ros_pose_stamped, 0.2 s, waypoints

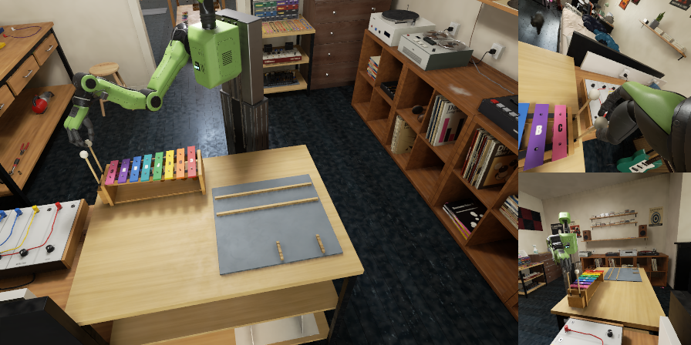R 673 -45 271, 0 0 -100, 95 30 0, 22, tips 14 26 124, 25 63 125, 6 63 125, -10 43 56. Base. Camera 894 1133 981, -51 -53 -68, -70 72 -3
pose: {position: {x: 0.6733, y: -0.0447, z: 0.2708}, orientation: {x: 0.590, y: 0.808, z: 0.001, w: 0.002}}
gripper: {position: 0.0218}
thumb: {thumb_x: 0.0137, thumb_y: 0.0263, thumb_z: 0.1243}
index: {index_x: 0.0246, index_y: 0.0630, index_z: 0.1254}
middle: {middle_x: 0.0060, middle_y: 0.0632, middle_z: 0.1247}
ring: {ring_x: -0.0100, ring_y: 0.0432, ring_z: 0.0560}
base: {forward: 0.0000, left: 0.0000, turn_left: 0.000}

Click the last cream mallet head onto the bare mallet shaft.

pose: {position: {x: 0.6733, y: -0.0444, z: 0.2706}, orientation: {x: 0.593, y: 0.805, z: -0.002, w: 0.000}}
gripper: {position: 0.0371}
thumb: {thumb_x: 0.0147, thumb_y: 0.0163, thumb_z: 0.1243}
index: {index_x: 0.0246, index_y: 0.0760, index_z: 0.1254}
middle: {middle_x: 0.0060, middle_y: 0.0752, middle_z: 0.1247}
ring: {ring_x: -0.0100, ring_y: 0.0412, ring_z: 0.0600}
